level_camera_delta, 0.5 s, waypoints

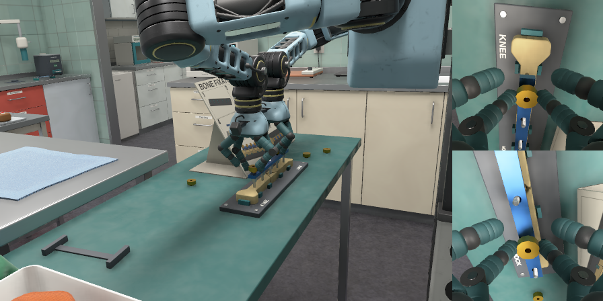R 109 299 982, 0 100 0, -78 0 63, 37, tips 19 -26 111, 19 26 111, -19 18 133, -19 -17 133. L 41 299 847, 0 100 0, -92 0 40, 36, tips 19 26 110, 19 -26 110, -19 -18 133, -19 16 133. Base. Camera 1239, -2 29 96, 100 5 0

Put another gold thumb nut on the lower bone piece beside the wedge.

R495500521500645501501t500500500i500500500m500488497r500513496 L489501519500646501500t500499500i500499500m500514496r500487495 B501500500
